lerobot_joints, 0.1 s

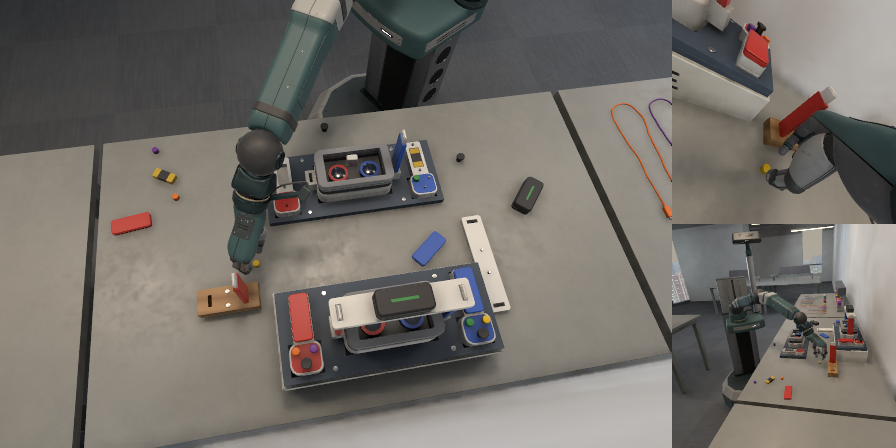R joints -27 64 47 31 -1, 753 371 46, 3 0 -100, 88 47 3, 14, tips 15 26 124, 15 68 125, 7 43 74. Torso joints 487. Base. Camera 806 658 826, -27 -28 -92, -77 64 3
{"j1.pos": -27.1, "j2.pos": 63.6, "j3.pos": 46.5, "j4.pos": 31.0, "j5.pos": -1.4, "grip.pos": 15, "thumb_x.pos": 15.2, "thumb_y.pos": 26.2, "thumb_z.pos": 124.2, "index_x.pos": 15.3, "index_y.pos": 67.6, "index_z.pos": 125.1, "middle_x.pos": 6.6, "middle_y.pos": 43.4, "middle_z.pos": 73.8, "t1.pos": 486.5, "forward.pos": 0.0, "left.pos": 0.0, "turn_left.pos": 0.0}

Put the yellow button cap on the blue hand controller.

{"j1.pos": -27.1, "j2.pos": 65.4, "j3.pos": 47.1, "j4.pos": 28.5, "j5.pos": -1.4, "grip.pos": 16, "thumb_x.pos": 15.1, "thumb_y.pos": 24.7, "thumb_z.pos": 124.1, "index_x.pos": 15.3, "index_y.pos": 67.6, "index_z.pos": 126.1, "middle_x.pos": 6.3, "middle_y.pos": 43.4, "middle_z.pos": 74.8, "t1.pos": 486.6, "forward.pos": 0.1, "left.pos": 0.0, "turn_left.pos": 0.0}
